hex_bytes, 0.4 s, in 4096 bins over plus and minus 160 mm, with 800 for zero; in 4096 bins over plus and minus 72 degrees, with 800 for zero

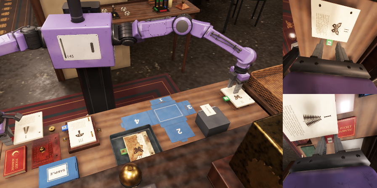R -565 761 514, 0 100 0, 34 0 -94, 27. L 498 771 847, 0 100 0, 33 0 -94, 40. Base. Camera 869, 0 69 72, 100 0 0

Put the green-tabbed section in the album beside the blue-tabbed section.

800800800800800800FFC77880488F800800800929800800800
